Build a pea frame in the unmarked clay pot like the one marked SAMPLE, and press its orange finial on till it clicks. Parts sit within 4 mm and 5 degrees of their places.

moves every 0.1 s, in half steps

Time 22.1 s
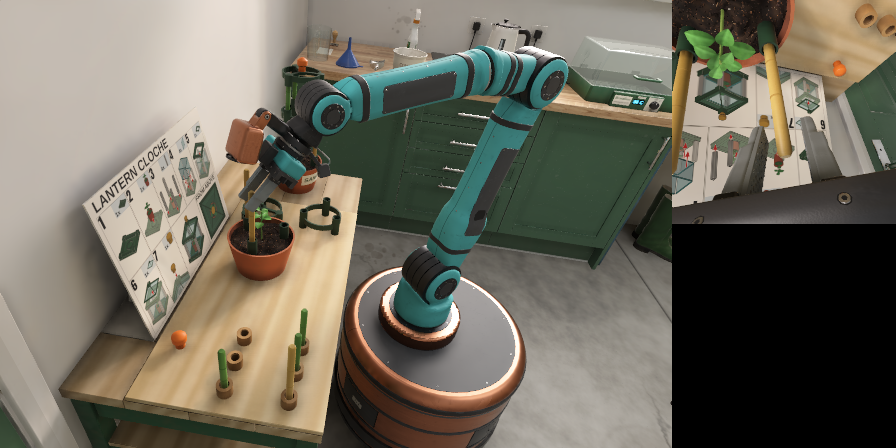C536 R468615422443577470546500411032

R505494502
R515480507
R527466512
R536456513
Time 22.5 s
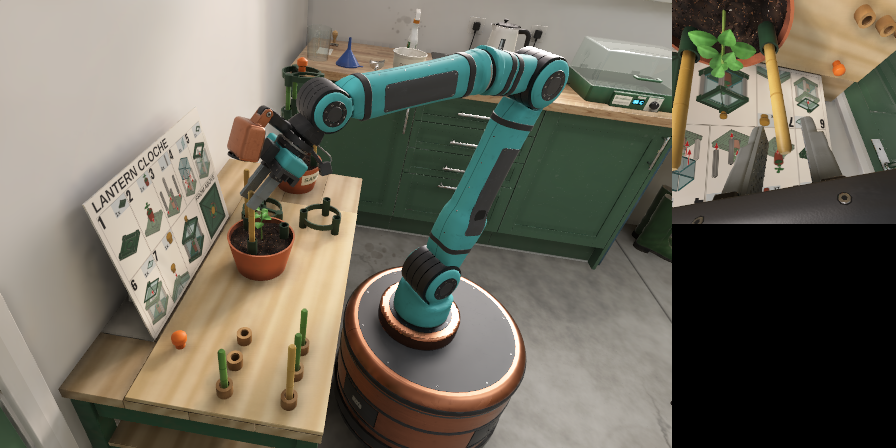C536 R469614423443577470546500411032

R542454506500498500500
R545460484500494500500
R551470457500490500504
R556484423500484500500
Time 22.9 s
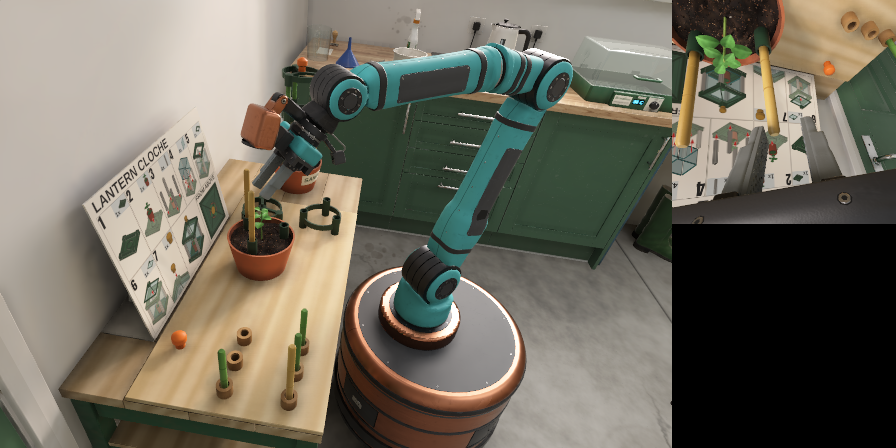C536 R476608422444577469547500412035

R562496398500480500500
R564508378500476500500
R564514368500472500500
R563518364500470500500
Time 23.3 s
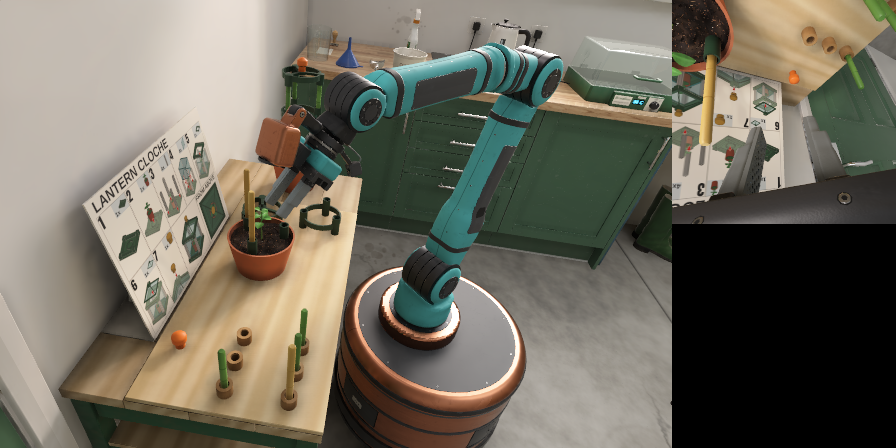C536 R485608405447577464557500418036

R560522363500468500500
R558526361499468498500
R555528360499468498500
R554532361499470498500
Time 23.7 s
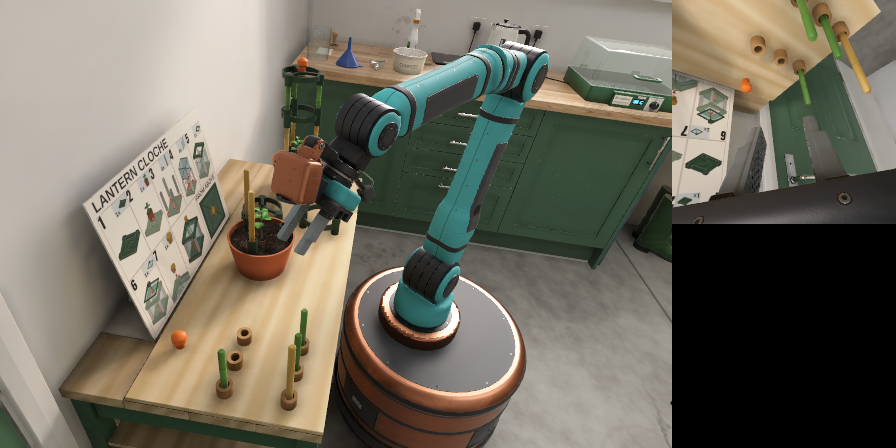C536 R493612385454577456569500428036

R550536362500472500500
R543540369498474501500
R535542380499478498500
R520542404497482499500
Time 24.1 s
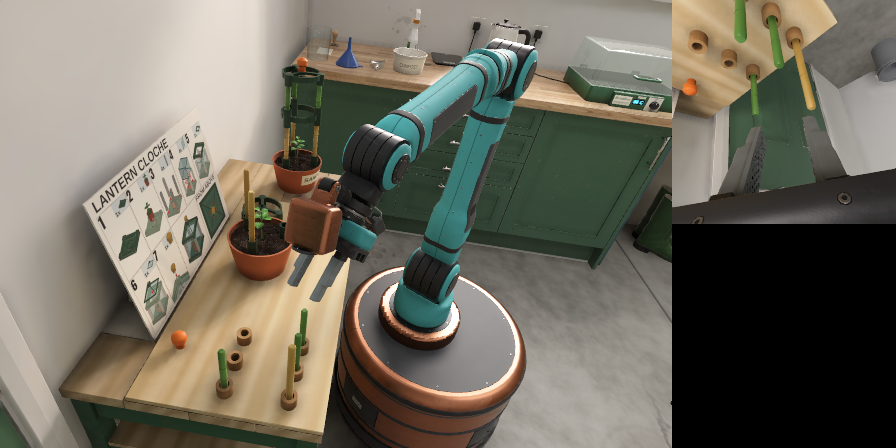C536 R500618364460577450579501438036

R507538430
R501528460
hold
R502504495500498500500
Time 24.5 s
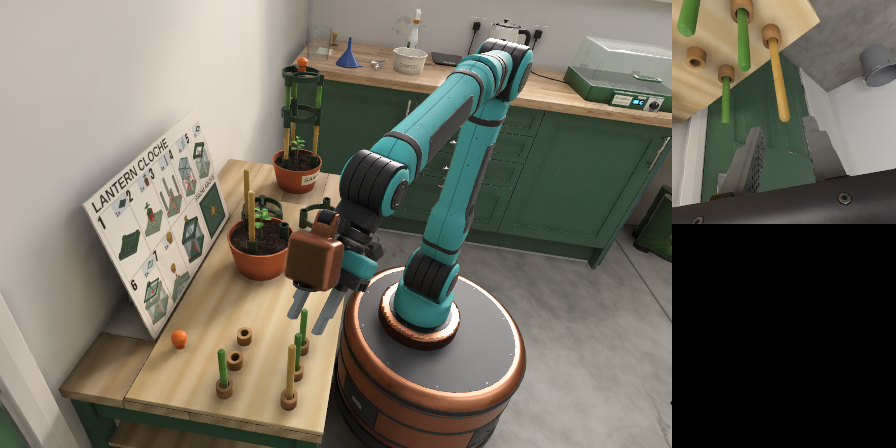C536 R501623355463577448582500442036

hold
hold
hold
R495512491
R487526481
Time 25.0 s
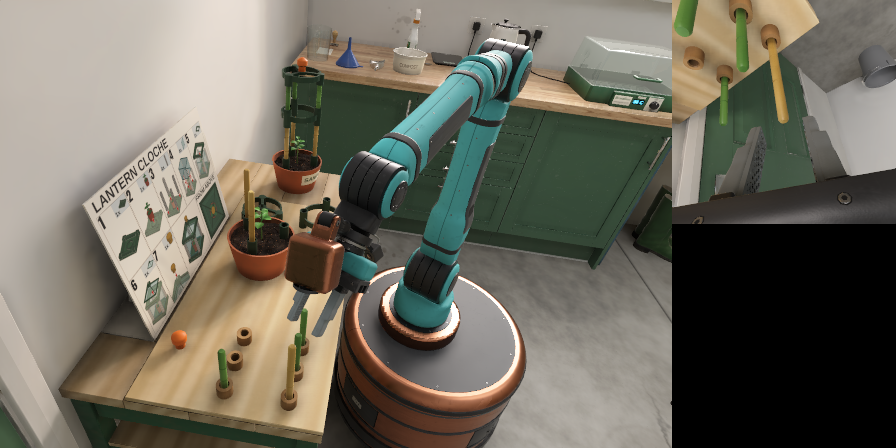C536 R501623355464577448582500443036

R479542471
R476548468
R479544471
R486536477
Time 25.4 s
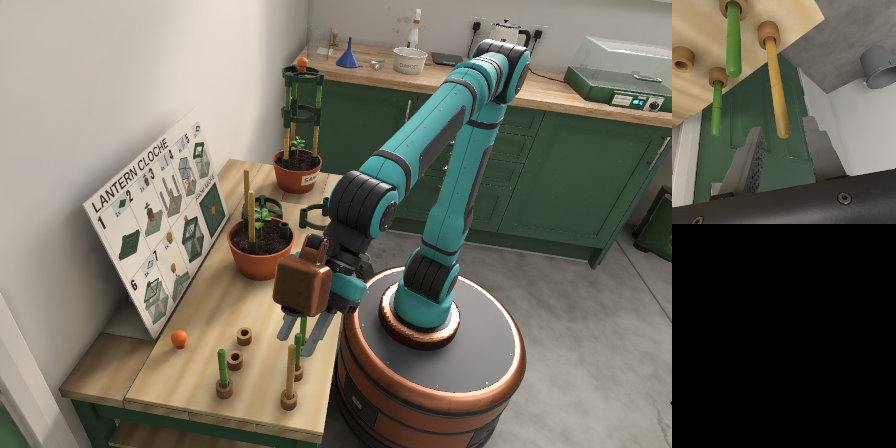C536 R497630350464577448582500443036

R490524484
R494516489
hold
R499502498
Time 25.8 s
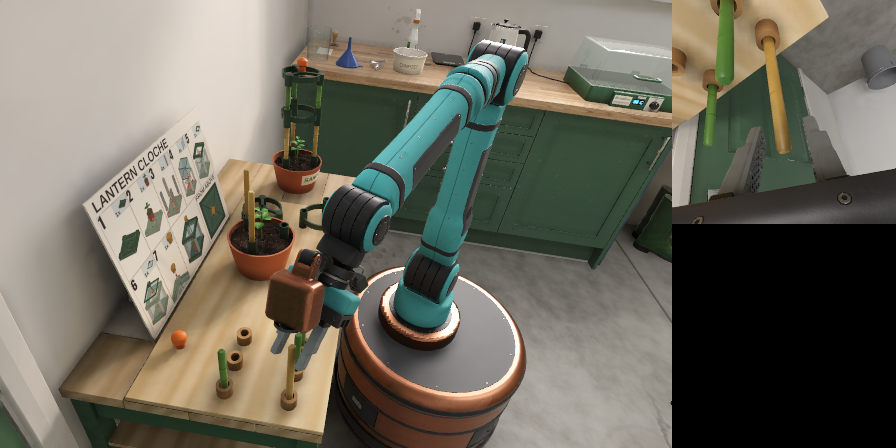C536 R496634348464577448582500443036

hold
R503498501500500500464
hold
hold
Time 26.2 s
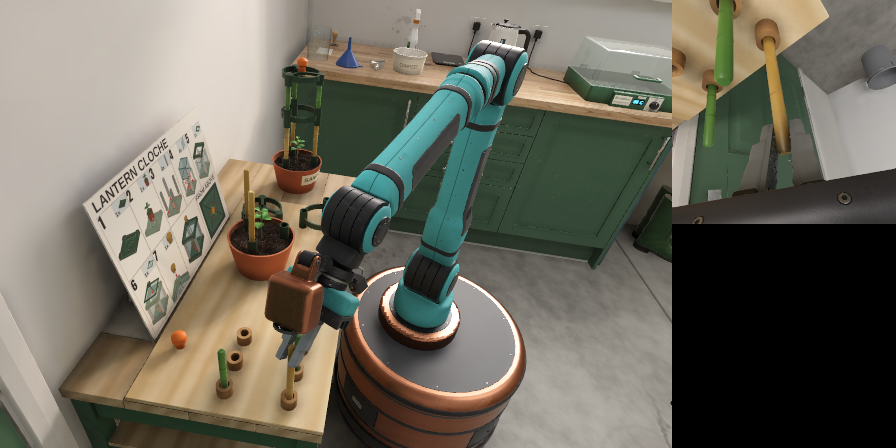C536 R496634348464577448582500443011

hold
hold
hold
R501476502
R501452502
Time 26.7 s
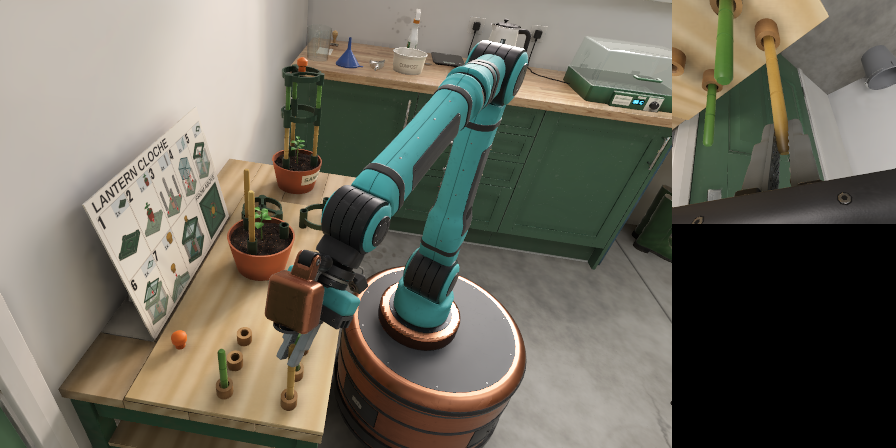C536 R496633348464577448582500443010

R501416504498502501500
R501388510498506501500
R500370525500512500500
R496366544500516500500
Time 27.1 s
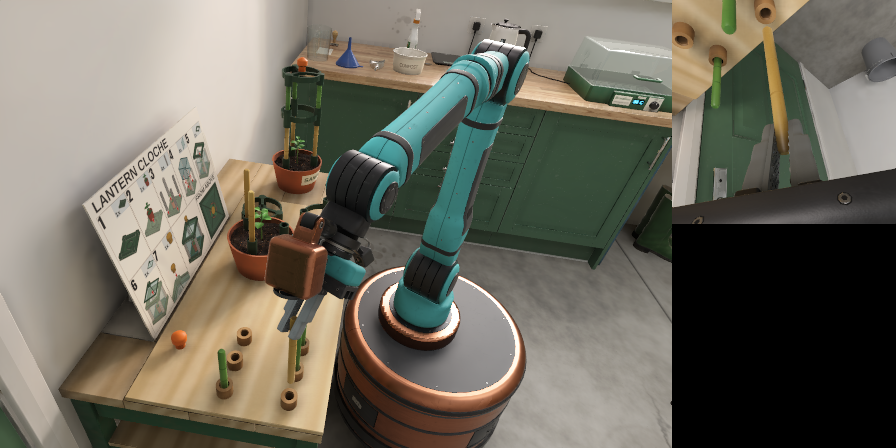C536 R495617349462577449580500440010

R493376570501518502500
R490390594501520502500
R489410616501522502500
R488430631500524500500
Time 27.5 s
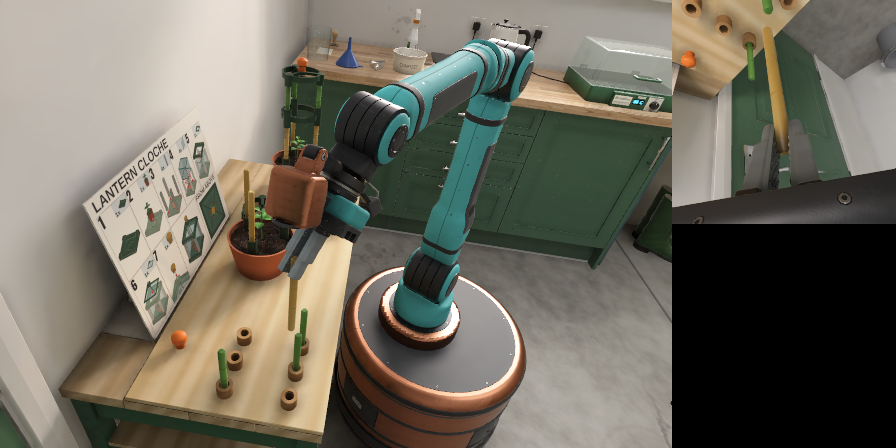C536 R494601363457577453573500432010

R485452641500524500500
R485468647500524500500
R484480649500526500500
R485490651502526499500
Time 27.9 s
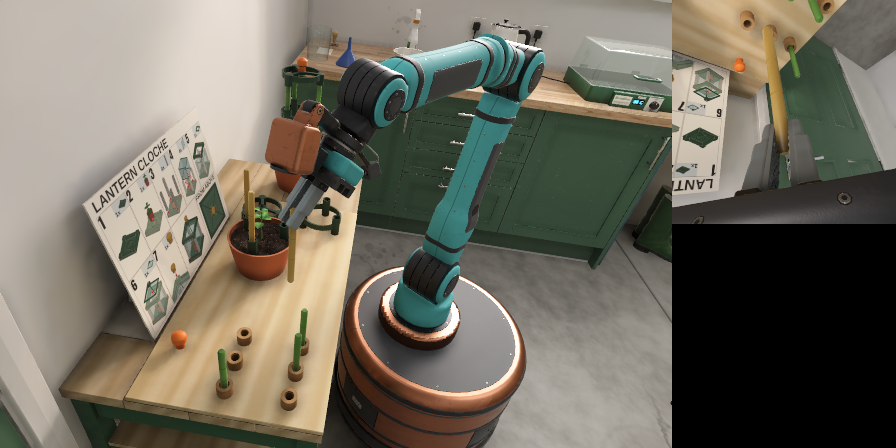C536 R491596385451577459564499423010

R483498654503526501500
R483504652503526501500
R483512652503526501500
R480514651500524500500
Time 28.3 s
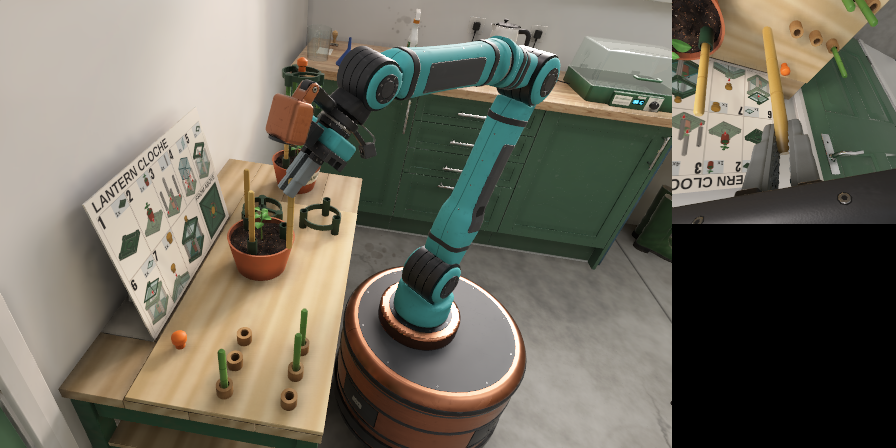C536 R488597408446577466553500415010

R480518651500522500500
R479520647502520499500
R482522631502518499500
R483524610503514501500
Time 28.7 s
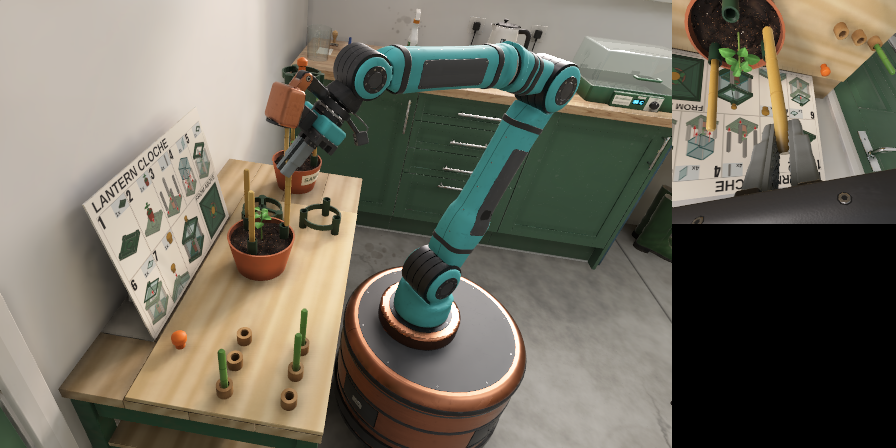C536 R485600430443577471544499410010

R486528577503510501500
R491532548
R496526525500504500500
hold
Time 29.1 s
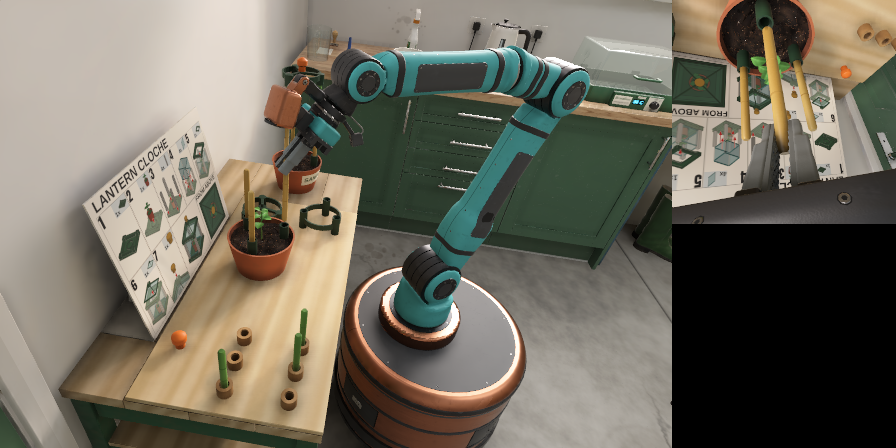C536 R483604438442577474541500409010

R501506504500502500500
hold
hold
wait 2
R502502499
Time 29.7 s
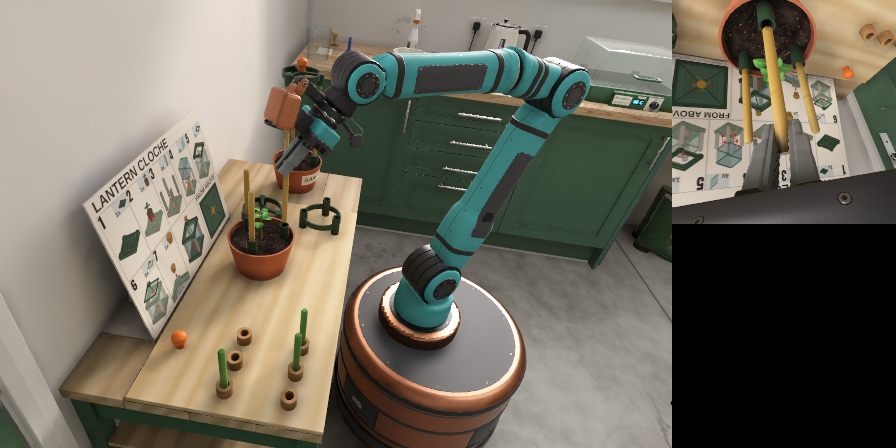C536 R483605438442577474541500409010

R503506497
R503510497
R504512499
R502514499
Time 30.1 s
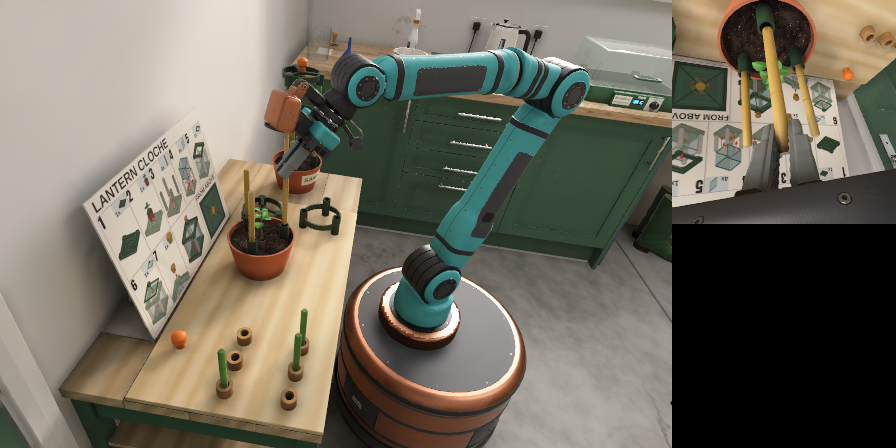C536 R483606438442577474541500409010

R502514499
R502514499
R502514499
R503514501
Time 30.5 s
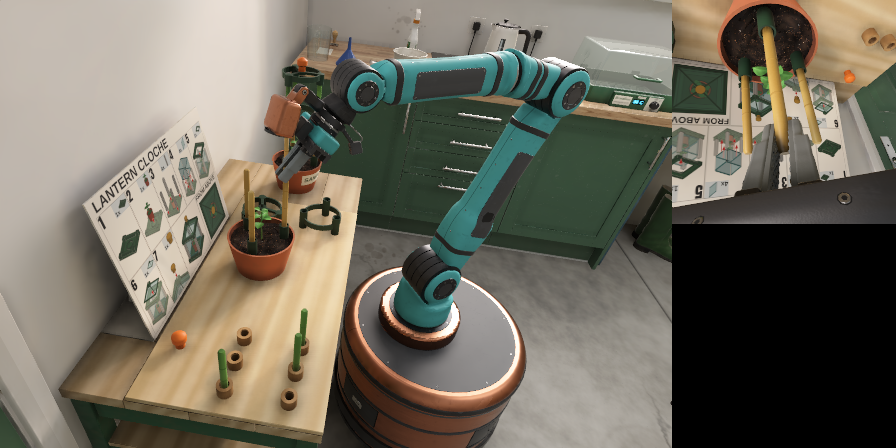C536 R483609438442577474541500409010

R502516499
R502514499
R502514499
R502514499
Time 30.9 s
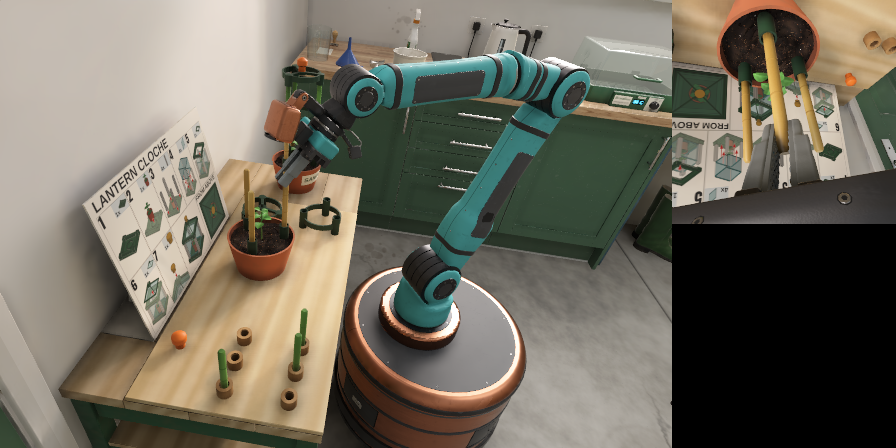C536 R483611438442577474541500409010

R502516499
R502516499
R502514499
R502512499
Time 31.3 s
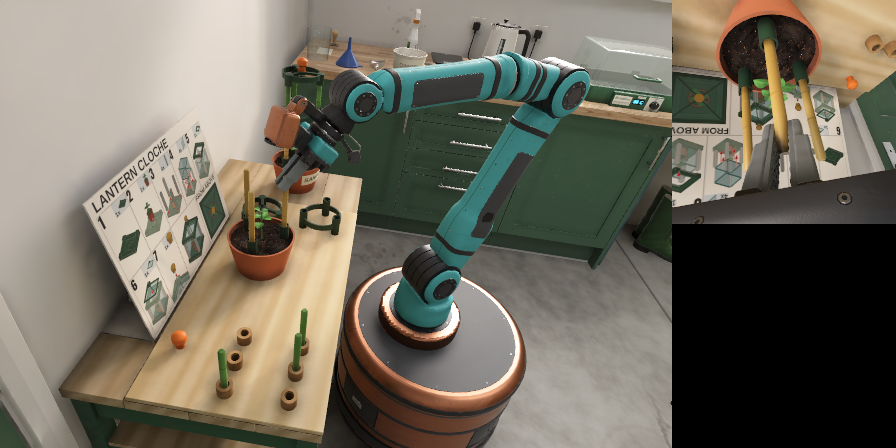C536 R483614438442577474541500409010

R502508499
hold
hold
R503500501500500500522
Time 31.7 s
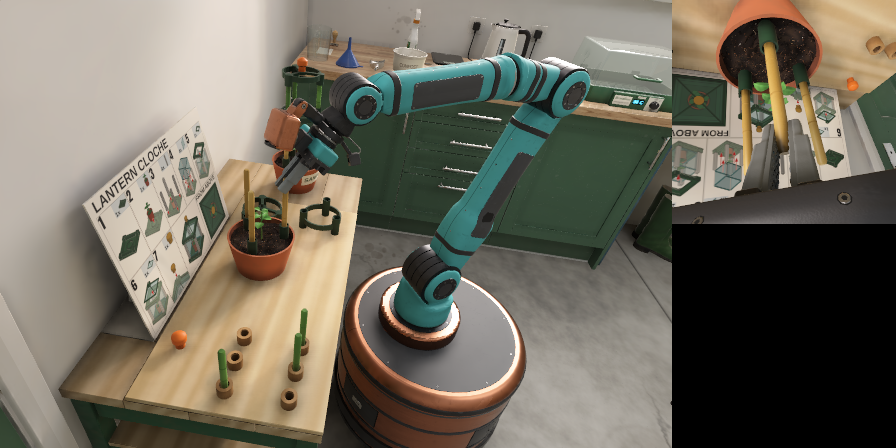C536 R483615438442577474541500409010

hold
R502500499
hold
R504496501
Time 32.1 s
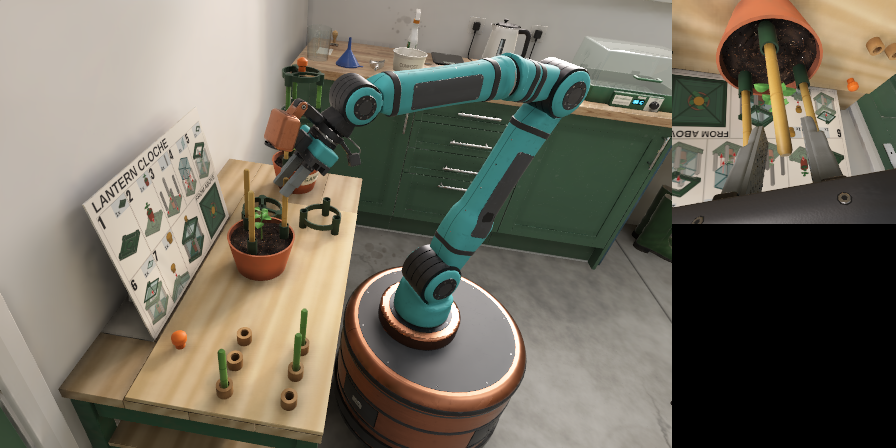C536 R483615438442577474541500409032

R515480506
R527464512
R543454519500504500500
R556454527500508500500
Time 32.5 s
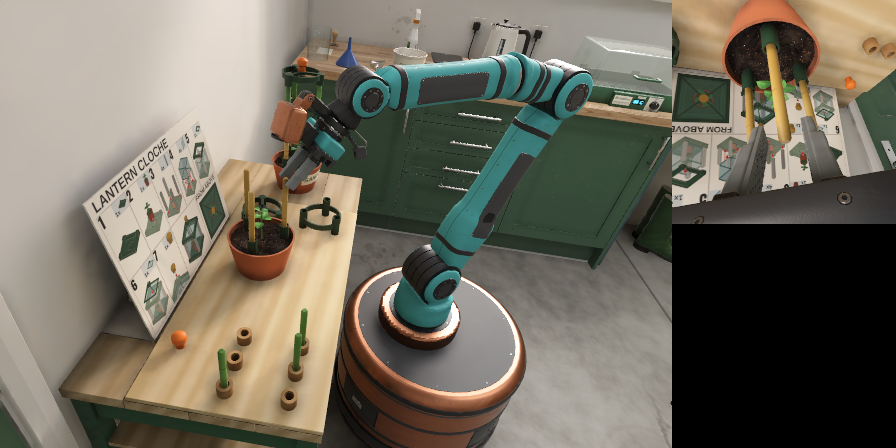C536 R487611440442577475540500408032

R575472540500518500500
R593494555499528498513
R605524565501540497500
R610546572501546497500
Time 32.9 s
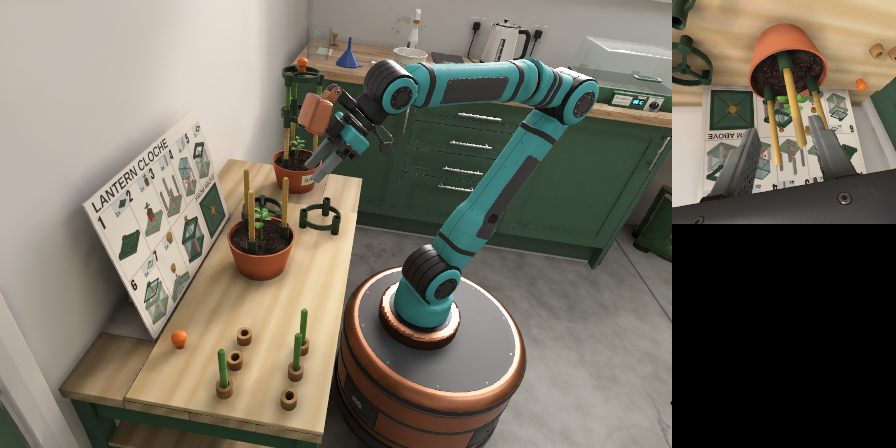C536 R500610448439578483526500403045

R606566573501550497500
R599578572501552496500
R590592570501554496500
R580602567501554496500
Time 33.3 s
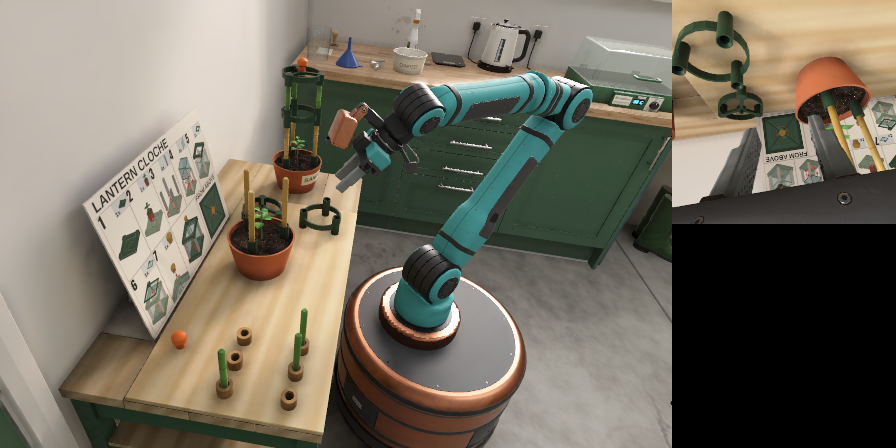C536 R515622459438579500499499400045

R569612565501550497500
R554612559501544497500
R531600546501534497500
R509582533501524497500
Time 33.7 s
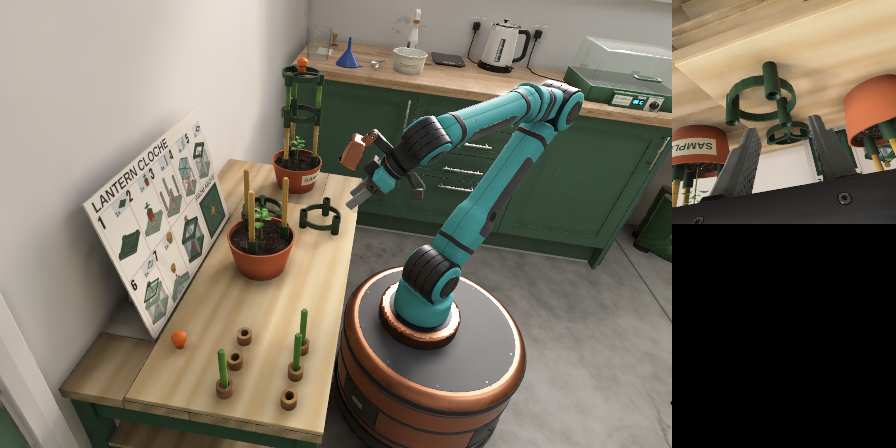C536 R523639468441579514476500403045

R498552518
hold
hold
hold
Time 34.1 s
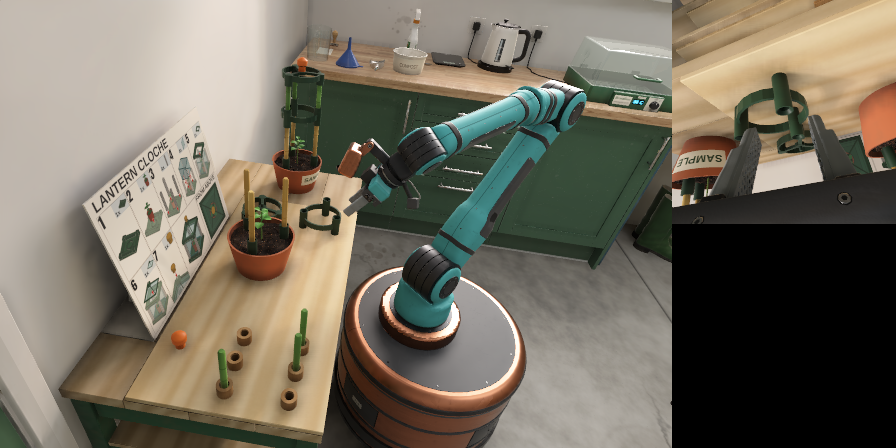C536 R523644470442580517473500404045

R499500498
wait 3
R499500496
R496500495
hold
hold
